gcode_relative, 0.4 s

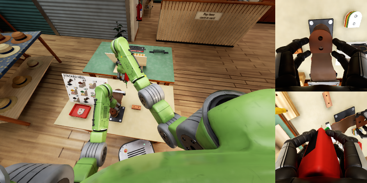R 572 -63 331, 0 0 -100, -68 73 0, 20, tips 20 -18 146, 18 18 145, -18 17 145, -18 -18 145. L 429 85 171, 0 1 -100, 49 87 0, 54, tips 18 34 146, 18 -37 146, -18 -35 146, -18 36 146. Base. Camera 101 -20 861, 52 -16 -84, -28 -96 0

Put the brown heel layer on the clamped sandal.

T1 G91 G1 X0.0 Y0.0 Z0.0 A0.0 B0.0 C0.0 S5.0
T2 G91 G1 X-0.4 Y3.3 Z-4.0 A-0.5 B0.2 C0.5 S39.5
